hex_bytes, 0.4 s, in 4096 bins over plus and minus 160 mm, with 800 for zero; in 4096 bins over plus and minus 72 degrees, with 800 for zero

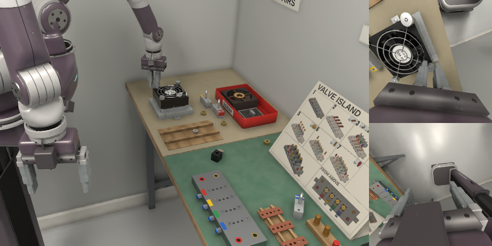R -237 500 532, 0 100 0, -100 0 -7, 94. L -111 698 1364, 0 100 0, -97 0 23, 18. Base. Camera 799, 1 55 84, 100 -2 0

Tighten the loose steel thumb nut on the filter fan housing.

80080080080080080000080080680080880DDB0FFF800800800
